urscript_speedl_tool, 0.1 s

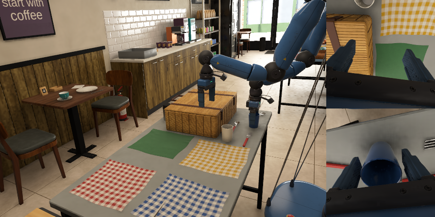R 490 607 1356, 0 100 0, -50 0 -87, 80. L 193 424 1216, 0 100 0, -63 0 -78, 94. Base. Camera 1451, -3 34 94, 100 7 0

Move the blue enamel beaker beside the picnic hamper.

speedl(in_tool([-0.003, 0.001, 0.007, 0.00, 0.00, 0.00]), a=5) # right
rq_move(46) # right
speedl(in_tool([0.000, 0.000, 0.000, 0.00, 0.00, 0.00]), a=5) # left
rq_move(0) # left
set_base([0.000, 0.000, 0.00])
